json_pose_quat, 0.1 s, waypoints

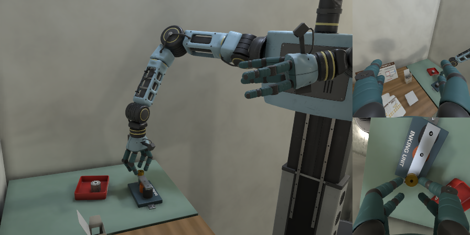R 316 -515 80, 0 0 -100, 100 -4 0, 29, tips 19 -23 131, 19 22 131, -19 22 131, -19 -23 131. L 439 -23 512, 54 -81 -22, -83 -56 3, 112, tips 19 66 131, 19 -66 131, -19 -66 131, -19 66 131. Camera 1020 292 620, -72 -63 -30, -67 74 4
{"right": {"position": [0.316, -0.515, 0.080], "rotation": [0.002, -0.722, -0.692, -0.002], "gripper": 0.029, "thumb": [0.019, -0.023, 0.131], "index": [0.019, 0.022, 0.131], "middle": [-0.019, 0.022, 0.131], "ring": [-0.019, -0.023, 0.131]}, "left": {"position": [0.439, -0.023, 0.512], "rotation": [0.303, 0.695, -0.359, 0.544], "gripper": 0.112, "thumb": [0.019, 0.066, 0.131], "index": [0.019, -0.066, 0.131], "middle": [-0.019, -0.066, 0.131], "ring": [-0.019, 0.066, 0.131]}}

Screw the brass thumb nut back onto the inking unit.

{"right": {"position": [0.331, -0.509, 0.081], "rotation": [-0.002, -0.364, -0.932, -0.002], "index": [0.019, 0.023, 0.131], "middle": [-0.019, 0.023, 0.131], "ring": [-0.019, -0.022, 0.131]}, "left": {"position": [0.439, -0.022, 0.512], "rotation": [0.304, 0.695, -0.360, 0.544]}}
